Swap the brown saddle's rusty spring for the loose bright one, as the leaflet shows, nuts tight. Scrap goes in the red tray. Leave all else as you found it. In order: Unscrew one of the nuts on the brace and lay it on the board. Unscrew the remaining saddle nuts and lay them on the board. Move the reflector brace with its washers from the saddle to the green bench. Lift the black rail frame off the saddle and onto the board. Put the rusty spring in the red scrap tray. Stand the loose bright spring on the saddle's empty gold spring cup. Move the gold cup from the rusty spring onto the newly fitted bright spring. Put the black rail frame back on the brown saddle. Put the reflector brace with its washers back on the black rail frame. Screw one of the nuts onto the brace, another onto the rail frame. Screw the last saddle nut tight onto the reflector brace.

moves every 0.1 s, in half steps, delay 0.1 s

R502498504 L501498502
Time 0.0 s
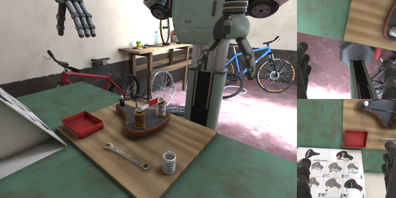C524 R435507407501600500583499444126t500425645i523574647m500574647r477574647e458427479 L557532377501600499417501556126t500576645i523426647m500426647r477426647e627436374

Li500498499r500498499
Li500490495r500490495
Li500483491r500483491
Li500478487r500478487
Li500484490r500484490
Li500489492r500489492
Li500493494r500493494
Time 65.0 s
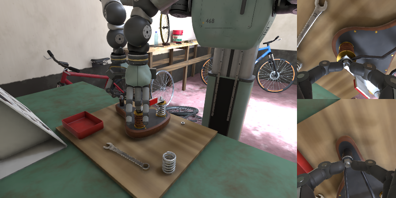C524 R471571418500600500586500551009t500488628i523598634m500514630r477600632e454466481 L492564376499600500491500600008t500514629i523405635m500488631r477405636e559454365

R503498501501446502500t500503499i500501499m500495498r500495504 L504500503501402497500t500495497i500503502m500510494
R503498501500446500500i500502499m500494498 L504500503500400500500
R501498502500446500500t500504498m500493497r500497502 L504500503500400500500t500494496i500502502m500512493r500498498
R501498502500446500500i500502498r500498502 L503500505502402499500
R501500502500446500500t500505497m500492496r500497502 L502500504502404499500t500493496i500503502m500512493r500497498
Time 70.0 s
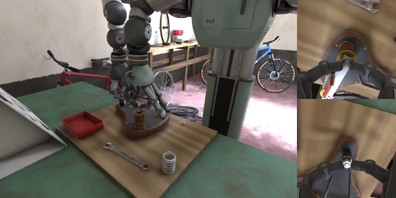C524 R471571418500600500544500590010t500487628i523591639m500514631r477588640e454463480 L493564376500600500413500550010t500515629i523411639m500487631r477408638e560462360

R502498499498554501500t500498500i500502499r500505497 L504498500500610500500t500502500m500498500r500499499
R504498500500554500500t500498500i500504497 L505498502501610502500i500497498m500498500r500498499e496484513
R504498500500554500500t500500501i500511491r500513489 L504498500501610502500t500498500i500487490m500501500r500491492
R504498500500554500500t500504501m500500501r500512490e500502496 L504498498499612503500t500495500m500505500e494482519
R503496501500554500500i500508493 L504498500499608503500r500493494
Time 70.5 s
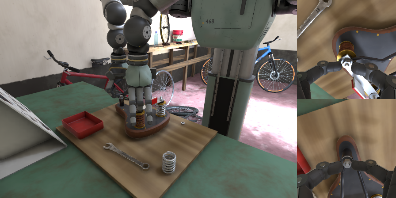C524 R471571418500600500583500556013t500485629i523597634m500515630r477595635e454466481 L493564376500600500498500600013t500516629i523404635m500486631r477403634e559455364

R503498501500538500500t500505500r500505496 L504498500501574502500t500501500m500505500
R503500501500520500500t500500499i500501499m500498499r500501499 L504500500500536500500t500499499i500499499m500503498
Rt500502498i500498502m500495497r500497503 Lt500498498i500503503m500505496r500500499
R505500502500502500500t500501498i500495504r500496504 L504500503i500506505m500504497r500503503
R503498501500494500500t500502499m500495498r500494505 L504498503500486500500t500496499i500506505m500505498r500505504
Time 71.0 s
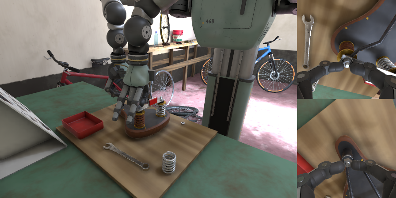C524 R471571418500600500594500535009t500488629i523602630m500514630r477602630e454466481 L493564376500600500543500590008t500514629i523399630m500489630r477399631e559451367

R503498501500482500500i500496503r500496503 L503498501500466500500i500505504r500504503
R503498501500468500500t500503499i500495504r500497502 L503500501500436500500i500506505r500504503
R503498501501454502500t500503498i500494505m500495498r500496503 L501500502500408500500t500496498i500507505m500507497r500507505
R503500501501448502500t500504498i500493505m500494498r500493505 L500500500502396499500m500507496
R503500501500446500500 L500500500502392499500t500495497m500509496r500507504
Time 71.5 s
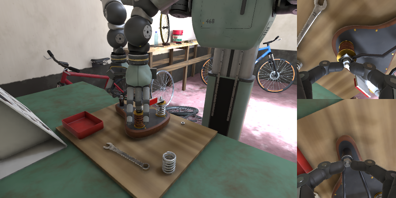C524 R471571418500600500581500559009t500487629i523594636m500514630r477595635e454466481 L493564376500600500490500600008t500514629i523408638m500488630r477407637e559455365

R503500501500446500500t500505497i500498501m500493496r500493504e502490495 L500500500499392498500i500504502r500506504
R501500502500446500500t500506497i500496502m500492496r500494504 L500500500499392498500i500504502m500509496r500505503
R501500502500446500500i500494503m500491495r500494504 L501500497500392500500t500494497i500505503m500510495r500506503
R501500502500448500500i500493504r500493504 L501500497500394500500i500506503r500504502
R501500502501452502500t500506496i500493504r500496502 L501500497500402500500i500506503r500504502
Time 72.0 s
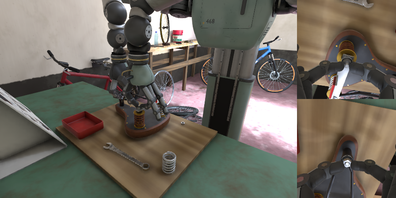C524 R471571418500600500542500591009t500488629i523586641m500514630r477586642e454464480 L493564376500600500411499546007t500514629i523415642m500489630r477416642e560463360

R501500502501456502500t500505497i500495503m500492496 L501500497501410497500t500495497i500503502m500509496r500503502
R501500502502470499500t500502499i500499500m500497499r500502499 L501500497501438497500t500498499i500499500m500504498r500501500e498510501
R501500502500488500500t500499500i500504498m500500501r500503499 L501500497500472500500t500501500i500496498m500501500r500499499
R501500502500496500500m500501500 L501500497498490501500m500499500
Rt500499500 Lt500502500r500498499
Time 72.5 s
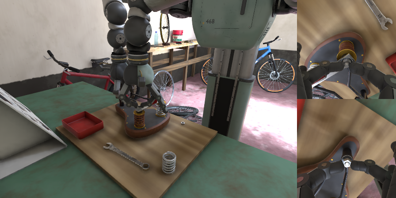C524 R471571418500600500515500599009t500487629i523583643m500514630r477585642e454463480 L493564376500600500400500492008t500514629i523416643m500488630r477418643e560467359

R500500500t500498500m500502500 Lt500502500m500498500
Rt500497500m500503500 Lt500503500m500497500
Rt500492500i500504497m500506500r500504497 Lt500506500i500496498m500493500r500495498
Rt500493500i500510493m500505500r500508495 Lt500506500i500490493m500492500r500489493
Rt500495500i500512491m500503500r500509494 Li500488492m500494500r500487491
